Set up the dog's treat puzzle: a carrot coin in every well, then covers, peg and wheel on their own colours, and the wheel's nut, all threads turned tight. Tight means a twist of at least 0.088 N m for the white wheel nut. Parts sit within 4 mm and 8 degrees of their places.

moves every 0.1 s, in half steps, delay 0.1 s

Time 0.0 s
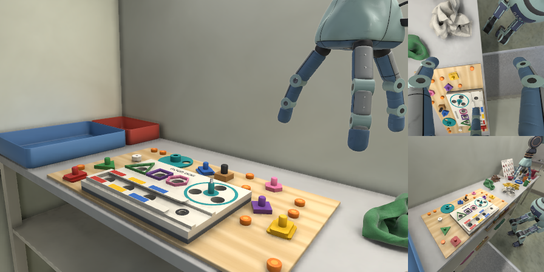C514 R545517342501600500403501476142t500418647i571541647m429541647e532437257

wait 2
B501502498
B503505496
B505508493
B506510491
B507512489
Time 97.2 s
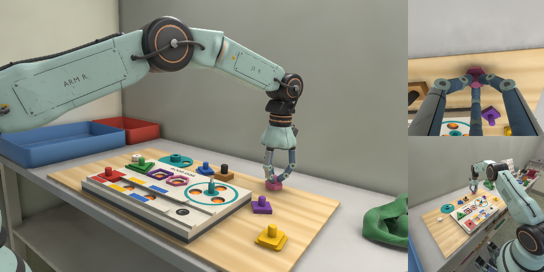C514 R553574445500600500529500404012t500485646i512507646m488507646e479491405

R448454492
R423464490i485491491
R405478487
R397488486498502502500
R395494486
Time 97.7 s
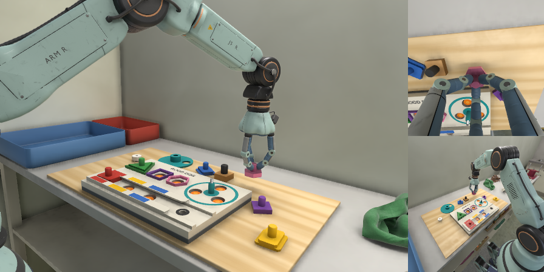C514 R532566443501600500528500404012t500485646i512507646m488507646e463469401

R397496486
R397496486
R397496484
R399496485
R405498487
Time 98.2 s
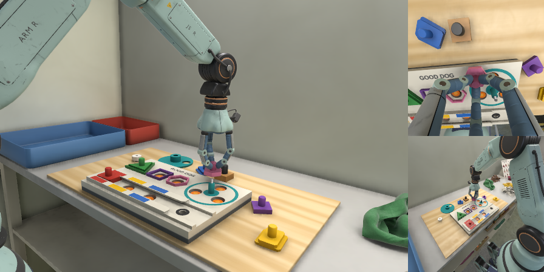C514 R507565439501600500528500404012t500485646i512507646m488507646e449456397

R415500490
R430502491
R444504492
R464510495
R484512499
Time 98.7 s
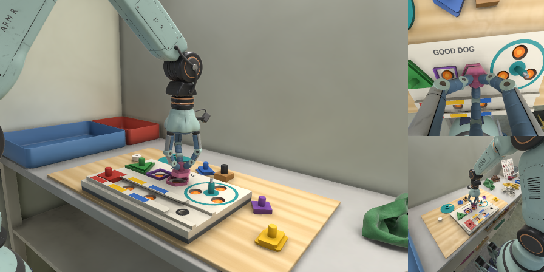C514 R487566437500600500528500404012t500485646i512507646m488507646e437448392

R496510500
hold
R500502500
hold
hold
hold
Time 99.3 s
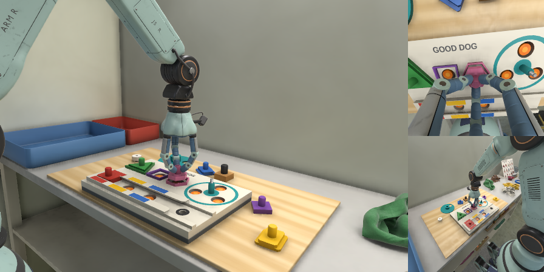C514 R486568437500600500528500404012t500485646i512507646m488507646e437448392

R500508498502500498500
R500514498
R500514498502502498500
R500512500
R500508500
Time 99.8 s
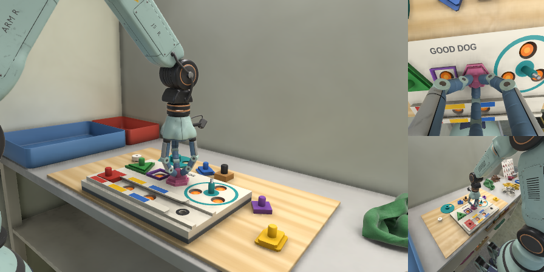C514 R486570437501600501527501404012t500485646i512507646m488507646e438448393

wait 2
Rt500506497i492495496m508496496
Rt500501500i499500500m501500500
Rt500498500i502501500m498501500
Rt500496500i503502500m497502500
Rt500494500i506503500m495503500
Rt500494500i506503500m495503500
Rt500497500i504502500
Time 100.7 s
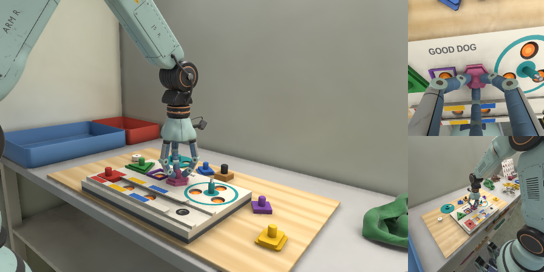C514 R486571437501600502527501404023t500480646i517509646m483510646e438449393

hold
hold
hold
R500484500t500497500i502502500m497501500
R502470496
R520464479m498501500
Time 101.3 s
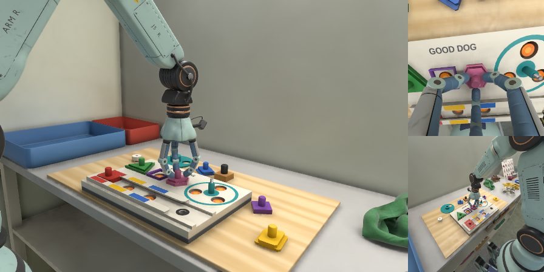C514 R486570437501600501527501404029t500477646i520511646m480511646e437448392

R539468459500502500500
R555478440
R563490430498502500500
R568498427498504502500
R570502425
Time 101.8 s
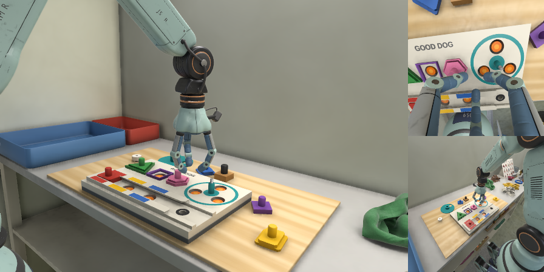C514 R497563424501600501526501403034t500475646i521512646m478512646e438446387

R572502425
R570504427498502498500
R568502427
R570502425498502500500
R570502427500504500500
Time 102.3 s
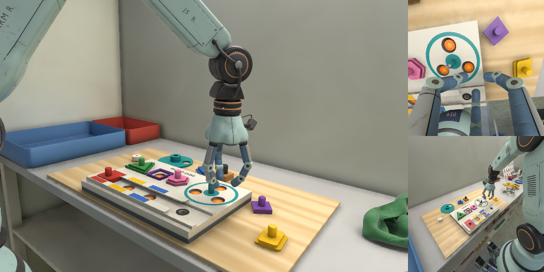C514 R516563404500600501524501403034t500475646i521512646m478512646e447450384

R567506429
R561510432498502500500
R555514440
R541522455498502498500
R528530470
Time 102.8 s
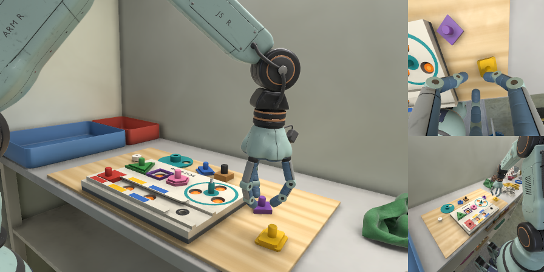C514 R533565385499600501522501402034t500475646i521512646m478512646e460456379

R515528485498502500500
R506520494
R500512500
hold
hold
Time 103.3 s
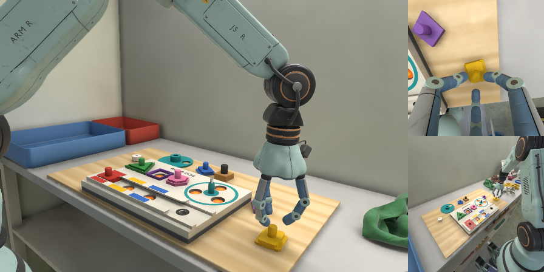C514 R537571381500600500520500402034t500475646i521512646m478512646e465460378

R500500500
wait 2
R500512498
R502526496t500504500i496498500m504498500
R502528498
R500522500t500504500i496498500m504498500
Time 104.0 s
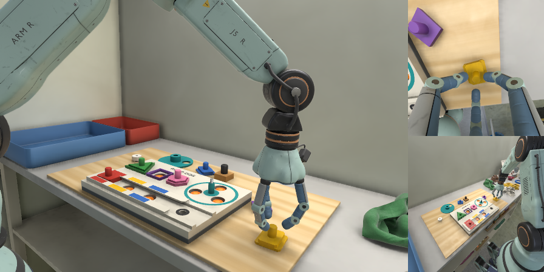C514 R537574380500600500520500402032t500476646i521512646m479512646e466461378

R500512500t500504500i496497500m504498500
R500504500t500504500i496497500m504498500
Rt500504500i496497500m504498500
Rt500504500i496498500m504498500
Rt500504500i496498500m504498500
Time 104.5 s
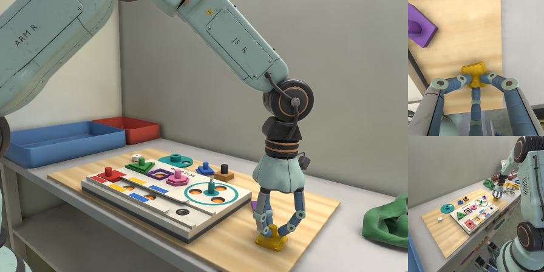C514 R537577380500600500520500402019t500482646i514508647m485509647e468462378

Rt500499500i499500500m504497500
Rt500502499i496497498m504498498
Rt500508496i490494494m509494494
R500498500t500510495i488493493m511494493
R500486500500496500500
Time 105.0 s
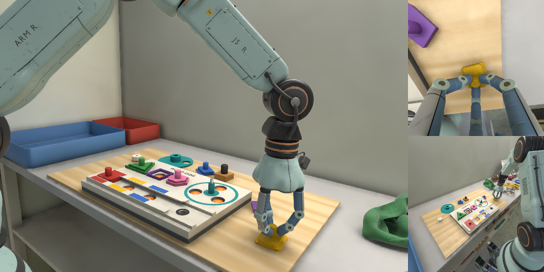C514 R537577380500600500520500402013t500484646i512507646m488507646e468462378

R498472502500488500500t500509496
R490466503500476500500
R482468505500468500500
R475472506502464500500
R467478508500464500500
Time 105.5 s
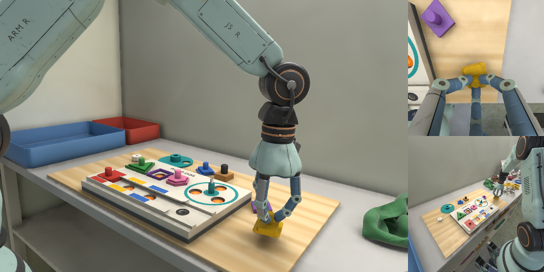C514 R535570381500600500539500408013t500485646i512507646m488507646e463458378

R465484509500464500500
R463486509500464500500
R461490509500464500500
R461494509500464500500t500509496i488493493m511493494
R461496511500464502500i488492493
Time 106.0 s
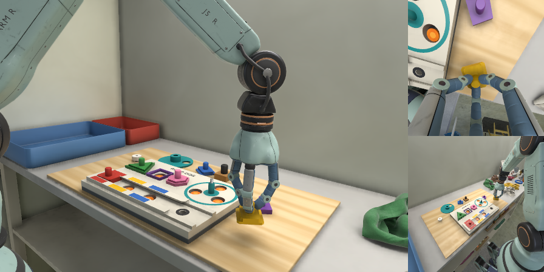C514 R525566384501600500568500426013t500485646i512507646m488507646e455452378

R461496511500464502500t500510496
R461496511500464500500
R461496509500464500500
R461498509500464500500
R463498509500466500500t500511495i487492492m512493493
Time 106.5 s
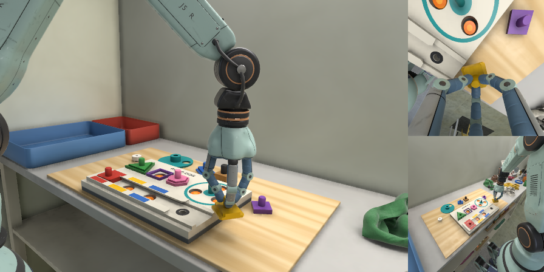C514 R514565386500600500588500453013t500485646i512507646m488507646e447448379

R461498511500466502500m512492493
R461498511500464502500i486491492
R461498511502464500500t500511494m513492492
R461500509502464500500
R461502509500464502500t500512494i486491491
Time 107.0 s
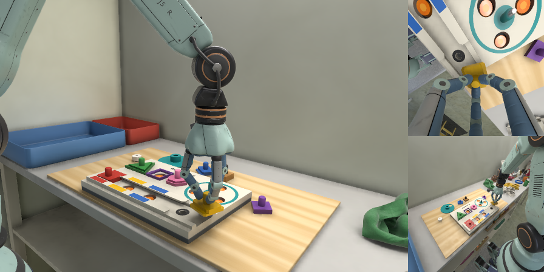C514 R504565389500600500599500485012t500485646i512507646m488507646e439445379

R463504509500466502500m514491492
R475508508500474500500i485490491m514491491
R486512505500482500500
R494510502
R500504500500498500500
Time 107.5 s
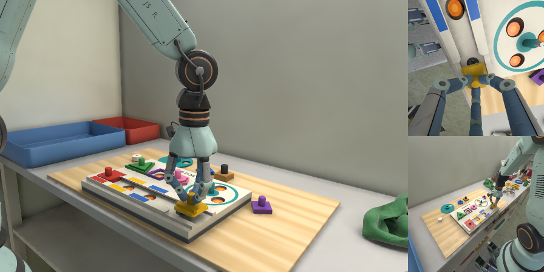C514 R497567391500600500600500510012t500485646i512507646m488507646e435443379

hold
R500500500
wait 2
R502508498502500502500
R504514498
R504516498502500502500
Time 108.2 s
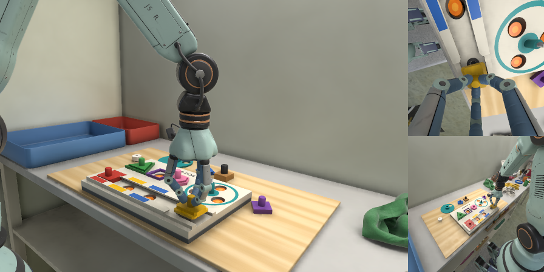C514 R497568391499600501599501510012t500485646i512507646m488507646e436444379

R500514500
hold
hold
hold
R491500507
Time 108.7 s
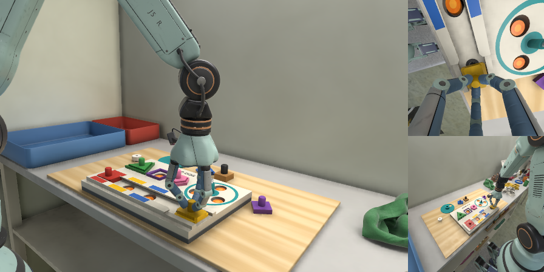C514 R497570391498600501599502510012t500485646i512507646m488507646e439445379

R481498515
R470498524
R460500531
R449500540
R440500546
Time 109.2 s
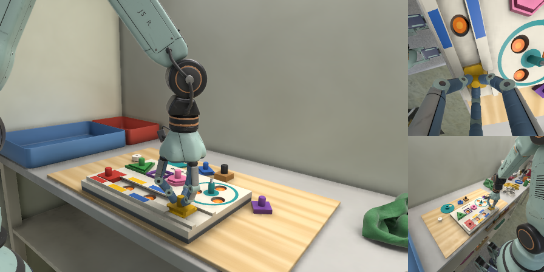C514 R490570397499600501599501510012t500485646i512507646m488507646e435443380

R434500551
R430500555
R428500555
R430500555
R434500553
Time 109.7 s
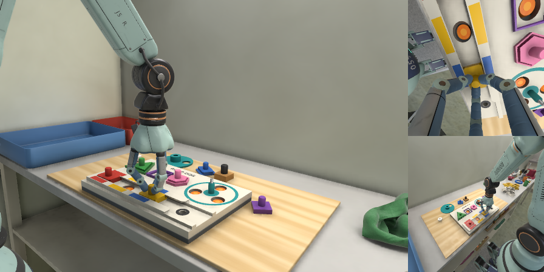C514 R471570412499600501599501510012t500485646i512507646m488507646e426441380

R438502548
R449500538
R460500531
R470502524
R479504516t500513494i486490491m513491492
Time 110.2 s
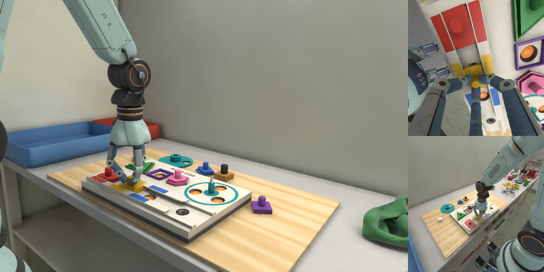C514 R457570423499600501599501510012t500485646i512507646m488507646e422440380

R489502509
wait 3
Rt500506497i493495496m507495496
Rt500500499i499500500m501500500
Rt500498500i502501500m498501500
Rt500496500i504502500m497502500
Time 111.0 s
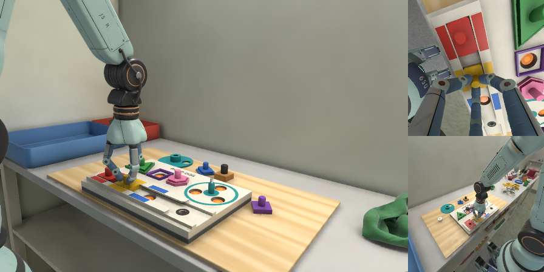C514 R455570425499600502599501510015t500484646i513507646m487507646e422440380

Rt500495500i506503500m495503500
Rt500495500i506503500m494503500
Rt500498500i503502500m496502500
hold
Rm499500501
